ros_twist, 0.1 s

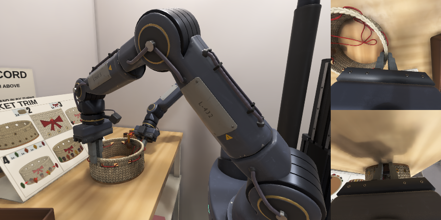R 489 -115 17, 18 68 -71, -97 26 -1, 17. L 543 88 85, 0 0 -100, 25 97 0, 11. Base. Camera 213 520 347, 22 -95 -20, -97 -23 1

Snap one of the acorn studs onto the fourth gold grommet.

right_twist: {linear: {x: 0.000, y: 0.000, z: 0.000}, angular: {x: 0.00, y: 0.00, z: 0.00}}
right_gripper: {position: 0.027}
left_twist: {linear: {x: 0.000, y: 0.000, z: 0.000}, angular: {x: 0.00, y: 0.00, z: 0.00}}
left_gripper: {position: 0.000}
cmd_vel: {linear: {x: 0.000, y: 0.000}, angular: {z: 0.00}}
